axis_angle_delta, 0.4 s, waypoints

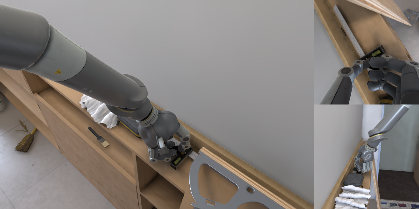R 134 656 37, 30 44 -85, -44 -73 -53, 0, tips 0 -2 175, 30 14 132, 0 15 132, -30 14 132. Camera 433 315 683, -54 45 -71, 64 77 0

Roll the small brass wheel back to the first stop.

position: 0.9 0.1 -2.6; rotation: -0.38 0.92 0.08 2.1; thumb: 0.0 0.2 0.2; index: 0.0 0.0 0.0; middle: 0.0 0.0 0.0; ring: 0.0 0.0 0.1
